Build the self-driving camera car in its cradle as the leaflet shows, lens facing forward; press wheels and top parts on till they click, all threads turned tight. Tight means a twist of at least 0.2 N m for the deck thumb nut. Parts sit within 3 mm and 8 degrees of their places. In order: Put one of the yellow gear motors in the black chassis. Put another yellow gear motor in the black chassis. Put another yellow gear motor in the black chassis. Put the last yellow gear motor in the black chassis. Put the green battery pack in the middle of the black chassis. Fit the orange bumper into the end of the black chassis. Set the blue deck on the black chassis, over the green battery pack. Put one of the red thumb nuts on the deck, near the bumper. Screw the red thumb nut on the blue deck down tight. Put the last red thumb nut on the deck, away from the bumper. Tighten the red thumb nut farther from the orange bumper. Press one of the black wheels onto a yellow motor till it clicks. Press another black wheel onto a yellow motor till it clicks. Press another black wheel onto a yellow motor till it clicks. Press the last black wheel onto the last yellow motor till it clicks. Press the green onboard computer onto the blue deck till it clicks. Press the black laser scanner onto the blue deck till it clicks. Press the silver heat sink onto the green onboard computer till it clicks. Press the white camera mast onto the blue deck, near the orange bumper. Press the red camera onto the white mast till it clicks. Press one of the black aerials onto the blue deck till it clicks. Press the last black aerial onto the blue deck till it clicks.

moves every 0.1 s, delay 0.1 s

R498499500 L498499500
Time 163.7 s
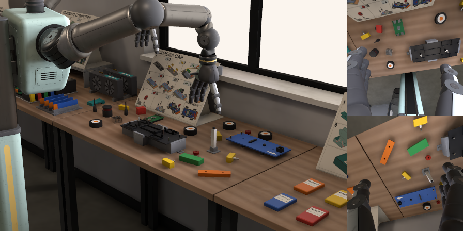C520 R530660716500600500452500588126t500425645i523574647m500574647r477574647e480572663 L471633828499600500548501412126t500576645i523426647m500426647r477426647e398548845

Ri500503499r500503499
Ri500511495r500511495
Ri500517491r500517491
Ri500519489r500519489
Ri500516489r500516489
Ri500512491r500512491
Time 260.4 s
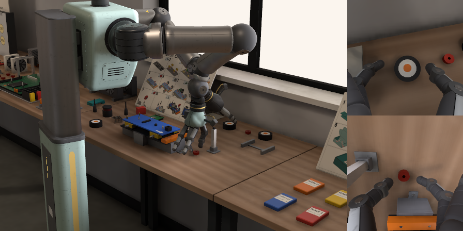C520 R522713743498600497438496422042t500469645i523601630m500529647r477603629e554597693 L557708817560571538548507412076t500547644i523397629m500454646r477397629e481604836

R499508500
R499502500
hold
hold
Rt500503500m500496500
Rt500505500m500494500
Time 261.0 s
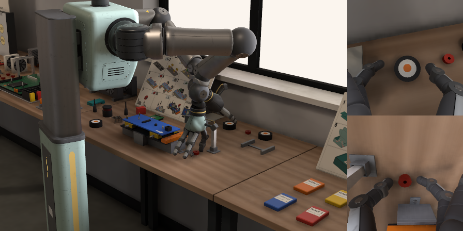C520 R522716743498600497438496422042t500469645i523601630m500529647r477603629e554600694 L557708817560571538548507412076t500547644i523397629m500454646r477397629e481604836

hold
Rt500505500m500494500
Rt500505500m500494500
Rt500505500m500494500
Rt500505500m500494500
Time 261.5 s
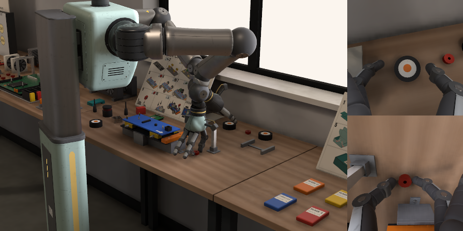C520 R522716743498600497438496422027t500475645i523601630m500520647r477603629e554600694 L557708817560571538548507412076t500547644i523397629m500454646r477397629e481604836

Rt500505500m500494500
Rt500501500i500501499m500497499
Rt500512496i500499500m500480491r500497503
Rt500524489i500497503m500463478r500494505
Rt500533482i500495504m500455468r500494505
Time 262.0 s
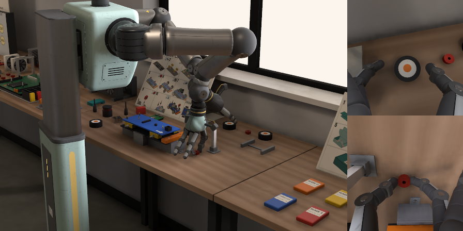C520 R522716743498600497438496422019t500479645i523599632m500515646r477602630e554600694 L557708817560571538548507412076t500547644i523397629m500454646r477397629e481604836

Ri500494505m500457470r500494505
Rt500532483i500494505m500456470r500494505
Ri500493505m500456469r500494505
Ri500496503r500493505
hold
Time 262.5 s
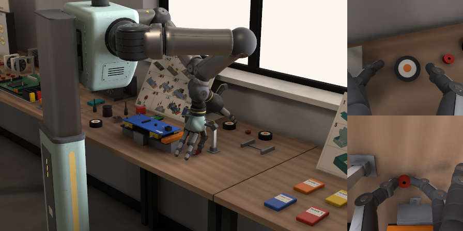C520 R522716743498600497438496422016t500480644i523589640m500514646r477593638e554600694 L557708817560571538548507412076t500547644i523397629m500454646r477397629e481604836

R498492500
R496479502e500484501 Le500501500
R490468507500499500500r500498501
R481462513500497500500
R472462519499494500500i500499500r500498501
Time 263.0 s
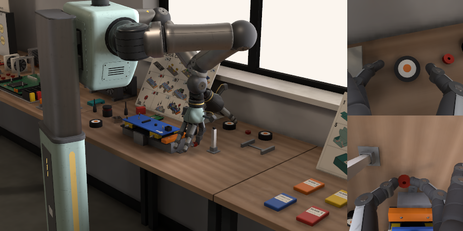C520 R519706745498600497439496421016t500480644i523589640m500514646r477587641e554594695 L557708816560571538548507412076t500547644i523397629m500454646r477397629e481604837

R466469525498492500500r500497502
R462476528498492501500e485486546 L499499500
R460481530499491501500i500496502
R460484529499491501500i500494503
R462488527499491501500i500494503r500501499
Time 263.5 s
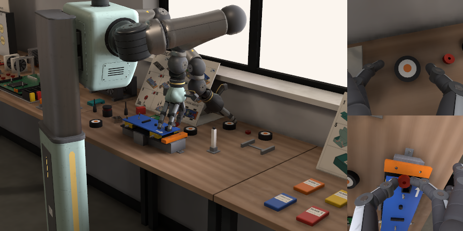C520 R500692759498600495451494413016t500480644i523586641m500514646r477584643e548585715 L557708817560571538548507412076t500547644i523397629m500454646r477397629e481605837

R470496521499493501500i500495503
R482507512499496501500i500495502r500500499
R491510505500498500500r500498501
R497505501501499500500r500496502
Rr500495502
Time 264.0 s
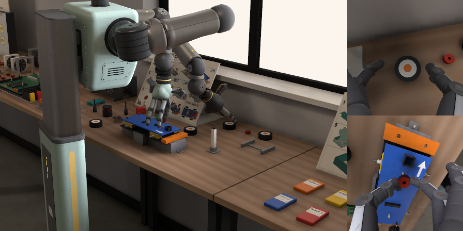C520 R488693767497600493460492409016t500480644i523578645m500514646r477584643e539587730 L557708817560571538548507412076t500547644i523397629m500454646r477397629e481605837

hold
hold
Rr500498501
hold
R500500498
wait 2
